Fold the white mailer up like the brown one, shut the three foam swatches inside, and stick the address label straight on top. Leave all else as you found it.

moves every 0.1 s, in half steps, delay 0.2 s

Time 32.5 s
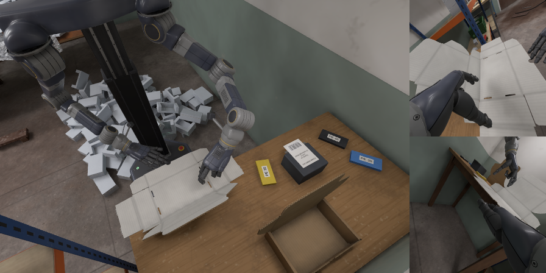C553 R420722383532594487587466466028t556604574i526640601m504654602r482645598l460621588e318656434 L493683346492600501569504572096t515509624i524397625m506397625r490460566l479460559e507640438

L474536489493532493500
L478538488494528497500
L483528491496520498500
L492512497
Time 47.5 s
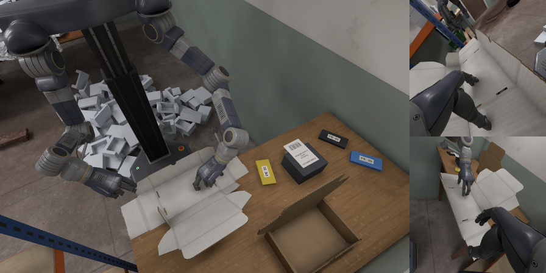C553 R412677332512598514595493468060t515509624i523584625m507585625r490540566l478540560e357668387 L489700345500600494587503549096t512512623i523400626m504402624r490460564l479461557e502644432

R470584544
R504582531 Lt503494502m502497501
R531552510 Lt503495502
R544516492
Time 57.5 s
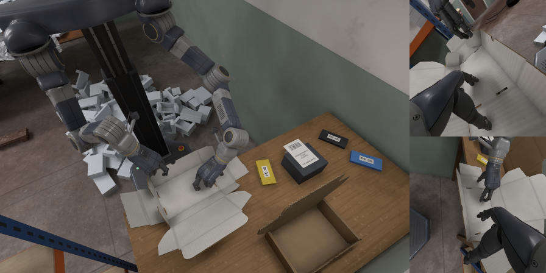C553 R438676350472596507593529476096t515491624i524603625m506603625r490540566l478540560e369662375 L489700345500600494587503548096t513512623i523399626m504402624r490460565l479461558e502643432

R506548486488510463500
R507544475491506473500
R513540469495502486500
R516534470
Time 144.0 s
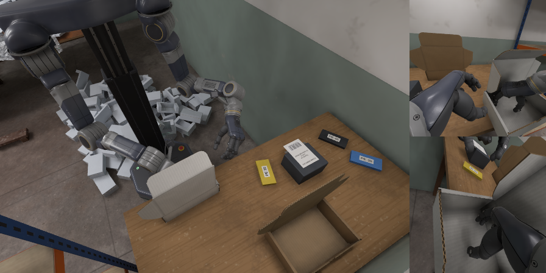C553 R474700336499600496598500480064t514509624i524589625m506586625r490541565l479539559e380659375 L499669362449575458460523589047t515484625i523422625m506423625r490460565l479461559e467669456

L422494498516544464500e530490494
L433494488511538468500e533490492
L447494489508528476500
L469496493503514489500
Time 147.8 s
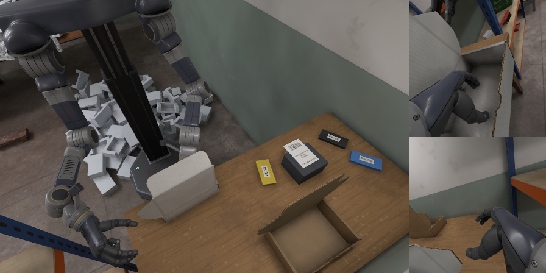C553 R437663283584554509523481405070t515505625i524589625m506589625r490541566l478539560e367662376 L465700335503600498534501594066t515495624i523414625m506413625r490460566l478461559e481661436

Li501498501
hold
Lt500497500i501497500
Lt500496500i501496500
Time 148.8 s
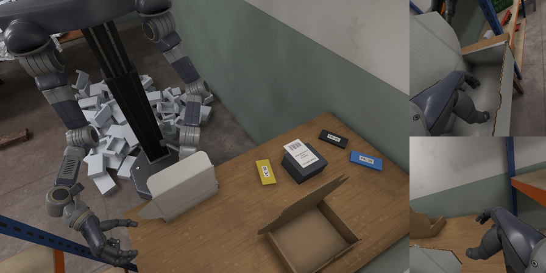C553 R437663283584554509523480405070t515505625i524589625m506589625r490541566l478539560e368662375 L465700335503600498533501594066t515495624i524414625m506413625r490460566l478461559e481661436

R514504498t500508500i500492500m500492500 Lt499495501
R537508496t500511500i500488500m500488500 Li500494501
R547512504t500511500i500489500m500488500
R536512519t500504500i500498500m500498500 Lt500495500
R514512533t501516498i499493499m500493499r500500498l501500498 Lt500496500i500499500m500502500
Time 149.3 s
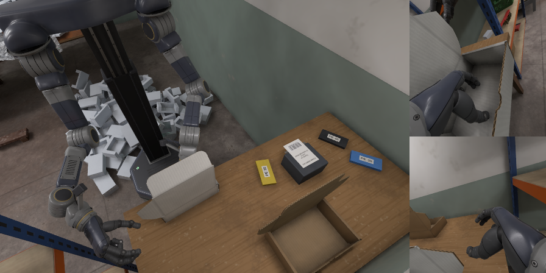C553 R440664283584554509523480405057t515510625i524582625m506583625r490541566l478539560e369662375 L465700335503600498534500594066t515495625i524414625m506413625r490460566l478461559e481661436

R492508539t500499500i500499500m500499500r500500501l501500500 Lt500490500i500504499m500505500r500500498l501500498
R481504542t501512498i500491499m500492499r500500499l500500499 Lt501482499i500508499m500509499r500500497
R481504544t499494501i501501501m500501501r500500501l500500501 Lm500507499l501500497
R489504548i500502500 Lt501485499i500505500m500501500r500500497
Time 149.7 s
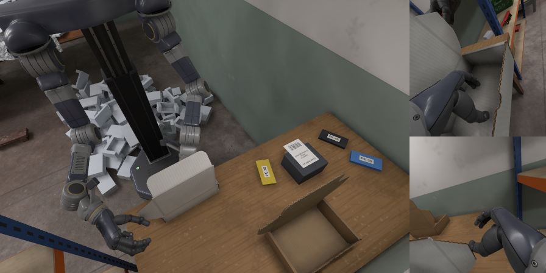C553 R444666290584554509523480405037t516523624i523575625m506575625r490541565l479539559e368664380 L465700335503600498534501594065t515495625i524414626m506415625r490460566l479461559e481661436

R502504550t499490501 Lt500490500i500503500m500497501r500500497l501500498
R516502548t501492500 Lt500495500i500502500m500495501l500500498
R526502544t501493500m500501500 Lt500498500i500501500m500496500r500500497l500500498
R536502537 Lt500500501i500500501m500497500r500499498l500499498
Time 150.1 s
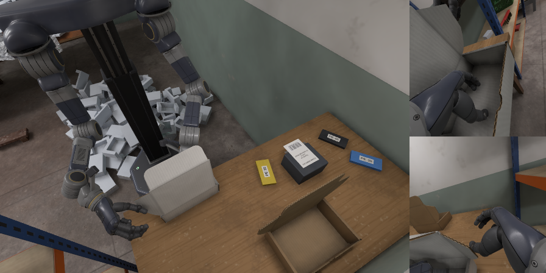C553 R441667299584554509523480405041t514520625i524576625m506575626r490541566l479539560e365668389 L465700335503600498534501594057t515490624i524415625m506419625r490460562l479461556e481661436

R546502533t503494500 Lm500497500l500499499
R551502529 Lt501501500i500498500r500499501l500500501
R550502522t505494501 Lr500500502l500500502
R536500513 Lr500500503l500501503
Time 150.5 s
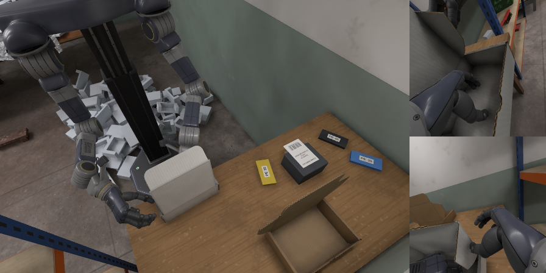C553 R447667307584554509523480405043t512518624i523576625m506576626r490541566l479539560e364669393 L465700335503600498534501594060t514490624i523416625m506415625r490459559l479460554e481661435

Rt504499501 Lt500502501
R506500500t503501500 Lm500499500r500500502
Rt503502500 Ll501500501
Rt502503500 Lt500503501r500500501
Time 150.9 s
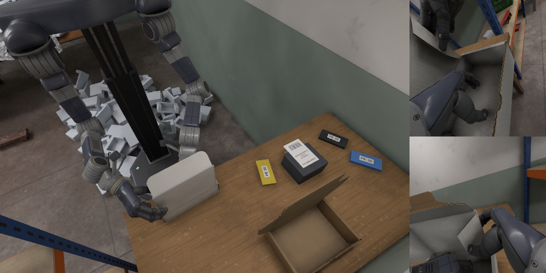C553 R454667310584554509523480405049t515512625i523576625m506576626r490541566l479539560e366669393 L465700335503600498534501594060t515490623i524415625m506414625r490459562l478461556e481661436

Rt502504500 Lr500500501l500500501
Rt499500500i500492500m500491500
Ri500489500m500488500
Rt499499500i500489500m500487500
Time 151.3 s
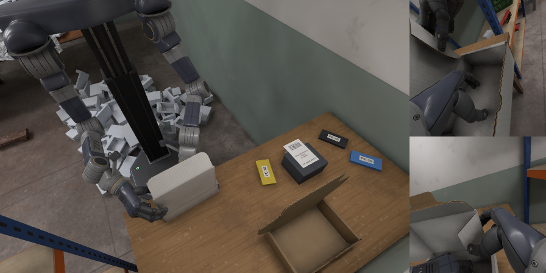C553 R454667310584554509523480405047t516515625i523576625m506576626r490541566l479539560e366669393 L465700335504600499534500594060t515490624i523415625m506413625r490459564l479461558e481661435

Ri500488500m500489500 Lr500500501
R503502500i500495500m500494500
Ri500495500m500498499
Rt501508499i500500499m500498498
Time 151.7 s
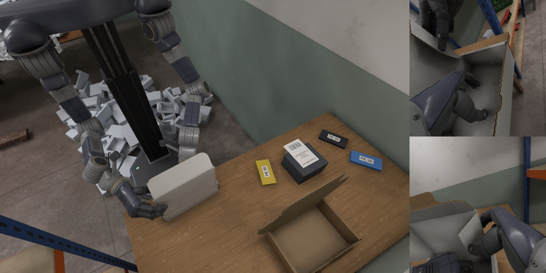C553 R454667310584554509523480405035t515513625i524564625m506563626r490541566l479539560e366669393 L465700335504600499534500594060t515490624i523415625m506413625r490459564l478461558e481661435

Rt501516498i499496498m500495497r500500498l500500498
Rt502522496i499493497m500491496r500500497
Ri499491497m499491496l501500497
Rt502514497i499489497m499488496r500500497
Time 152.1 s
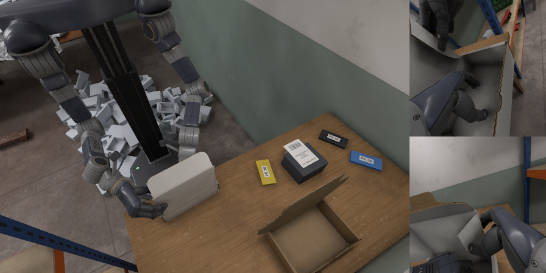C553 R454667310584554509523480405028t515517624i523560625m506560625r490541565l479539559e366669393 L465700335504600499534500594060t515490624i523415625m506413625r490459565l478461558e481661435

R503500500t500504500i499494500m499492499r500500497l501501498
Rt500503500i499496500l500500498
R503500500t500505499i499496500m500494499r500500497l500500498
R506502500t500508499i500495499m500493498l500500498
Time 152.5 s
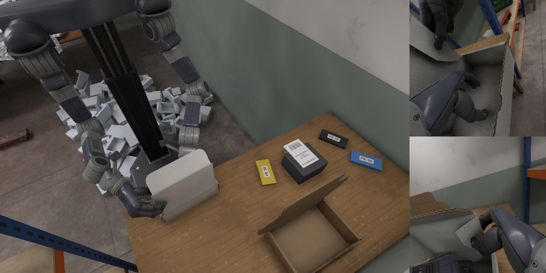C553 R455667310584554509523480405007t516530622i523552623m506552623r491541562l479540556e366669393 L465700335504600499534500594060t515490624i523415625m506413625r490459565l478461558e481661435

Rt500506499i500497499m500494498r499501497l500501498
Rt500508499i500497499l500501498
Rt500506498l500501498
Rt500509498i499495499m499492498r500501498
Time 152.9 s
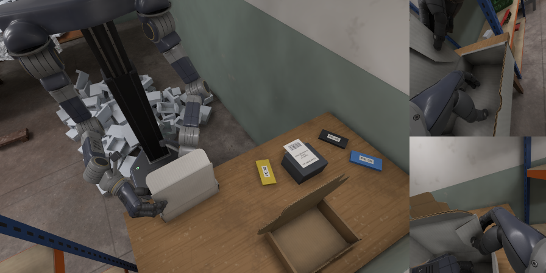C553 R455667310584554509523480405004t515531623i523549623m506550624r490541559l479540553e366669393 L465700335504600499534500594060t515490624i523415625m506413625r490459565l478461558e481661435

Rt499507498m499493498l500501499
Rt499505499i500497500m500495499r500501499l500501499
Rt499503500i500500501m501497499r500501499
Rt499501500i500501501r500501500
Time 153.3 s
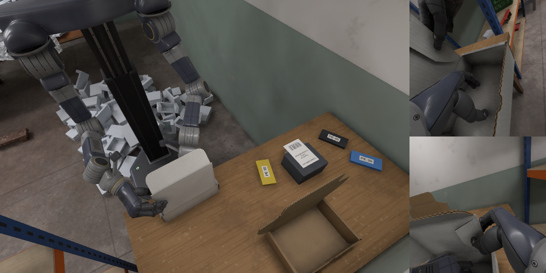C553 R455667310584554509523480405003t515531623i523548624m505549625r490542556l478542551e366669393 L465700335504600499534500594060t515490624i523415625m506413625r490459565l478461558e481661435

Rt499500500i500501500m500498499r500500502l501499502
Rt499499500r500499503l501499503
Rr500499504l501498503 L503500500
Rr500499503l500499503
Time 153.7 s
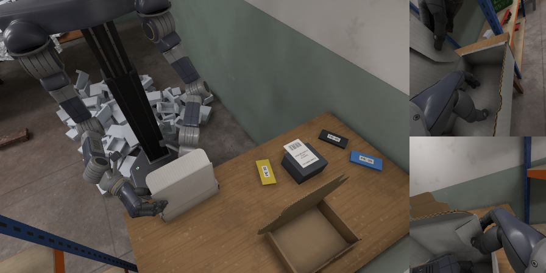C553 R455667310584554509523480405005t514530624i523550625m507550626r490542557l478541552e366669393 L465700335504600499534500594060t515490624i523415625m506413625r490459565l478461558e481661435

Rt501501500 L500502500
Rr500500502
hold
hold
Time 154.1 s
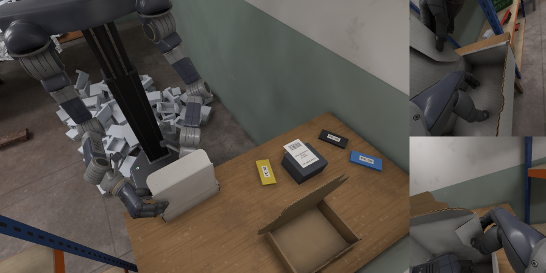C553 R456667310584554509523480405007t514528624i523550625m507550626r490541561l478540555e366669393 L465700335503600499534500594064t514492625i523414625m506413625r490459565l478461558e481661435

hold
L499500501
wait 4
R491500502t501501500m500499499 Li500499501l501500501
R484502501t500501500m500499500 Lt501501500i500498501m500499501
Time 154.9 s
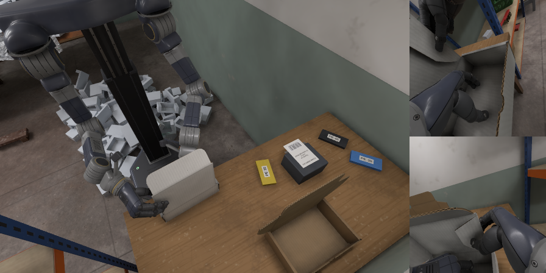C553 R455667310584554509523480405007t514528624i523550625m507550626r490541562l478540556e366669393 L465700335503600499534500594064t514493625i523414625m506413625r490459565l478461558e481661435

R479502498t500498500i500502500m500501500 Lt501503499i500497500m500498500r500500501l500500501
R478502496t500497500i500503500m500502500 L501500501t500503500m500498500l500500501
R476500492t500496500i500504500m500504499 Lt500502500
R475498487t500494499i501513500m500512499r500500501l500500501
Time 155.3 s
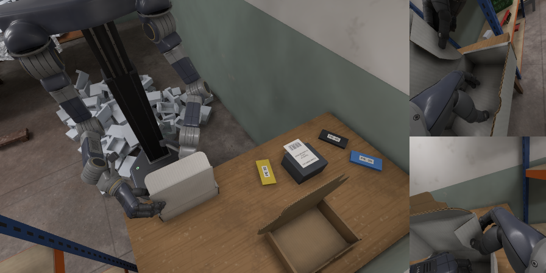C553 R452667310584554509523480405011t514525624i524552625m507552626r490541562l478540556e365669394 L465700335503600499534500594068t515494624i524411625m506412625r490459565l479461559e481661435

R471498483t500486499i501523500m501528499r500500502l500500502
R467498481t501483499i500520500m499523499r500499503l501499503
R460498482t501488500i499513500m499513499r500499503 L498494507
R451498485t500499501m499502500 L497484511
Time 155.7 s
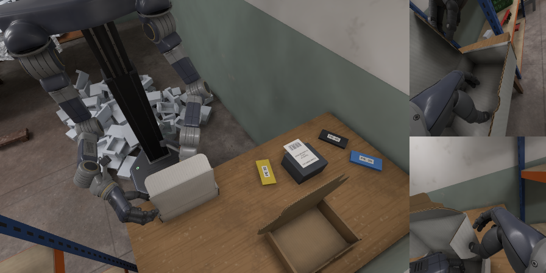C553 R445667306584554509523480405048t515512624i524573625m507576625r490541564l478540558e364669393 L465700335503600499534500594070t515496625i524411625m506411625r490459566l479461560e481661435

R434496492495494510500t500506501l500500501 L494458514
R420494505490488522500t500509500 L489430515500502500500
R429490526488480535500t500507500 L482410525500506500500
R443492544485476546500 L471410542501512501500
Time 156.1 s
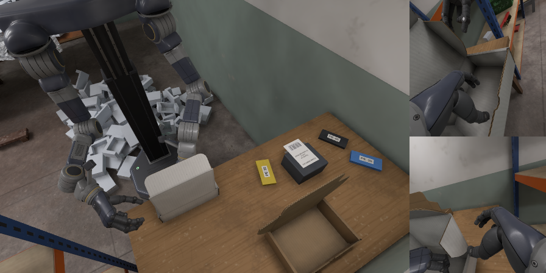C553 R434667304580559510527479406052t515511624i523577625m506578625r490540566l479539559e363669393 L464693337503600499534500594070t515496625i524411625m506411625r490459566l479461560e481661436

R444488551481474550500 L458442570501522501500
R437484552479474551500 L447476594503532503500
R421476550478480547500 L440494603503538503500e476526554
R407468544475486541500 L443502598500538500500
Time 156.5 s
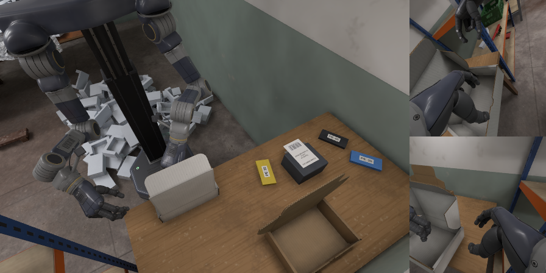C553 R419666312555583513549481415046t515516624i523577625m506578625r490540566l479539559e361669392 L457678348502600499545500589070t515496625i524411625m506411625r490459566l479461560e482661437

R399464535476490536500 L458520570491540490500
R401464528477494531500 L475540541480542478500
R420472522482496525500 L488552519473542473500
R445480517488496516500 L495556510469540472500
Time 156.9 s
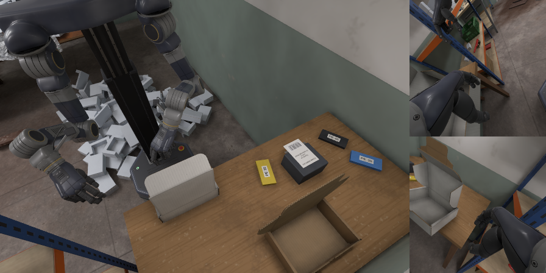C553 R398660320528596500562482423046t515516624i523577625m506578625r490540566l479539559e358670392 L447681365506600493569501572070t515496625i524411625m506411625r490459566l479461560e474667450

R473488509494498508500 L500554503469538472500
L500546497473534473500
R499498501 L511530482483522481500
L523516466492510491500
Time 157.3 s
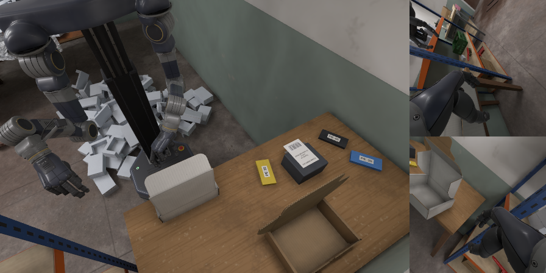C553 R388656322518598493565483426046t515516624i523577625m506578625r490540566l479539559e357670392 L447692366521592467587499550070t515496625i524411625m506411625r490459566l479461560e451672461

L530506456497504497500
L530502456497502500500e618484469
L523498460499502501500e589480468
L520498466500502500500
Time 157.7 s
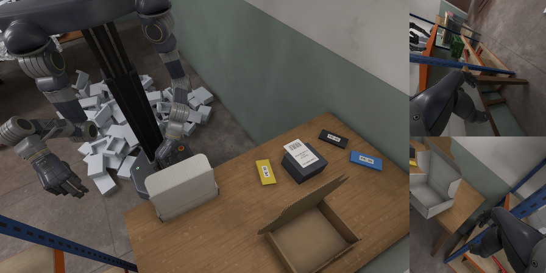C553 R388656322518598493565483426046t515516624i523577625m506578625r490540566l479539559e357670391 L452695357524588460590495543070t515496625i524411625m506411625r490459566l479461560e459671460

L519496467500504500500
R499500501 L520498468499504501500
L521500470497504500500
L521500470
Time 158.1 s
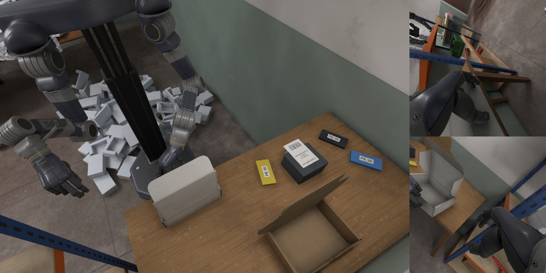C553 R388656322518598493565483426046t515516624i523577625m506578625r490540566l479539559e357669392 L457695348522589460591495541070t515496625i524411625m506411625r490459566l479461560e477666451

L517498471500504500500
L514494479
L498486510
L485474540499496501500
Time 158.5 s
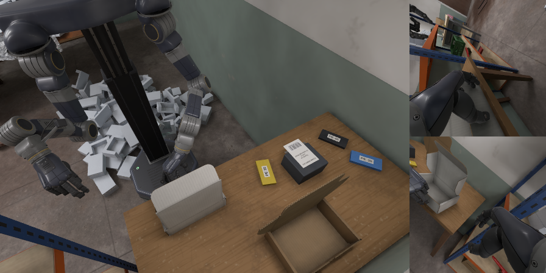C553 R388656322518598493565483426046t515516624i523577625m506578625r490540566l479539559e357669392 L461695343522589459592495539070t515496625i524411625m506411625r490459566l479461560e482663446

L499458558500482508500
L524448562502464517500
L547446555503452524500
L557448545506446527500
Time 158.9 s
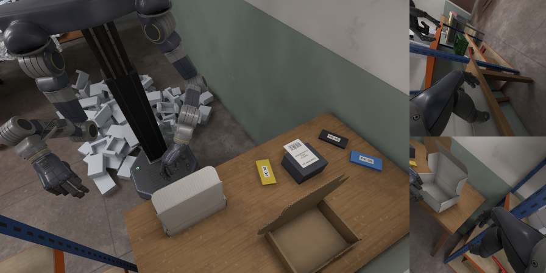C553 R388656322518598493565483426046t515516624i523577625m506578625r490540566l479539559e357669392 L461688351521589460588500547070t515496625i524411625m506411625r490459566l479461560e478666451

L563450540506444527500
L565450541504444526500
L563450543503446527500
L563450543503446527500
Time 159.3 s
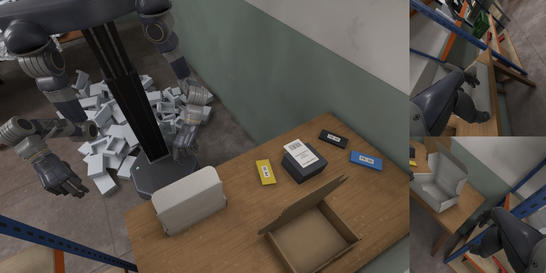C553 R388656322518598493565483426046t515516624i523577625m506578625r490540566l479539559e357669392 L473677361516594471561513578070t515496625i524411625m506411625r490459566l479461560e468669458

L565450541504444526500e517496504
L565450541506444527500
L563450543504446529500
L560452540503448527500
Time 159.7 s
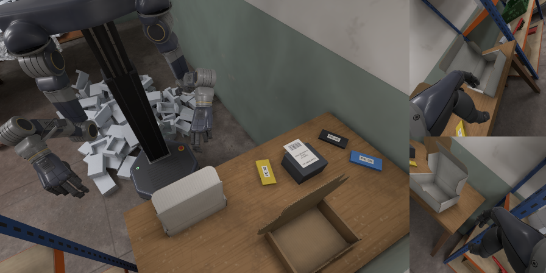C553 R388656322518598493565483426046t515516624i523577625m506578625r490540566l479539559e357669392 L487666370507597478521520596070t515496625i524411625m506411625r490459566l479461560e466670460

L549460534503456521500
L536470524502468514500
L518484514501484507500
hold
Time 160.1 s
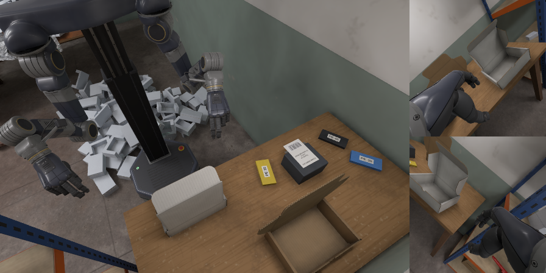C553 R388656322518598493565483426046t515516624i523577625m506578625r490540566l479539559e357669392 L499657378496598481480518596070t515496625i524411625m506411625r490459566l479461560e474667460

hold
L499500501
L500500503500500500500
hold
hold
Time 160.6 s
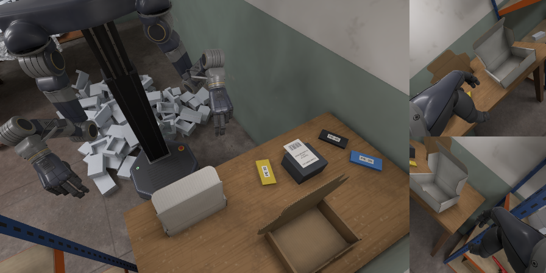C553 R388656322518598493565483426046t515516624i523577625m506578625r490540566l479539559e357669392 L500656379495598481478517596070t515496625i524411625m506411625r490459566l479461560e474667460

R497498503 L500498506
hold
hold
hold
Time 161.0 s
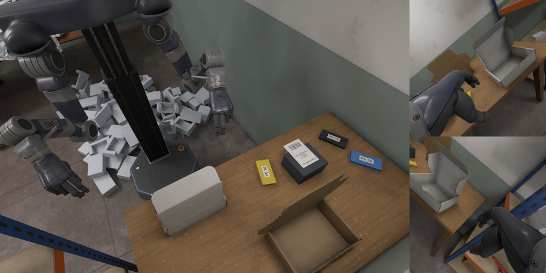C553 R388656322518598493565483426046t515516624i523577625m506578625r490540566l479539559e357669392 L500656380495598481478517596070t515496625i524411625m506411625r490459566l479461560e474667460

L516508491503484500500t500504500i500496500m500496500
L535518479504466502500
L550524468506452503500
L558526463508442503500
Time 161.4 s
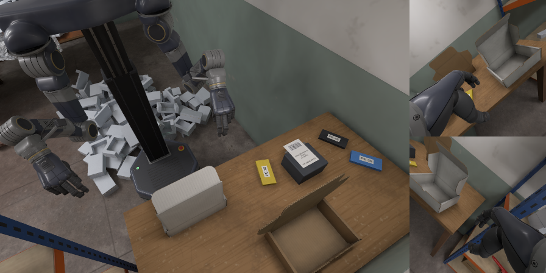C553 R388656323518598493565483426046t515516624i523577625m506578625r490540566l479539559e357669392 L503657378496598482470516594074t515498625i524409625m506409625r490459566l479461560e474667459

L563528459508438503500e537484472
L566530459507438502500e540482467
L566530459507438502500e540478455
L564530461507436502500e540472445
